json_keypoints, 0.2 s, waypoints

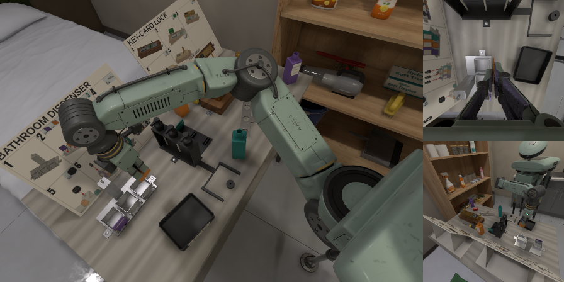R 636 299 951, 3 -10 -99, -94 -33 1, 2. Base. Camera 258 271 1509, 48 -28 -83, -61 -79 -9
{"arm": {"points": [632.9, 310.8, 1070.0, 646.6, 302.1, 950.6, 626.0, 295.0, 950.7]}, "base": [0.0, 0.0, 0.000]}

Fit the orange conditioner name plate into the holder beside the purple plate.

{"arm": {"points": [623.0, 357.7, 1041.3, 637.0, 347.9, 922.1, 618.1, 341.2, 922.1]}, "base": [0.0, -0.2, 0.000]}
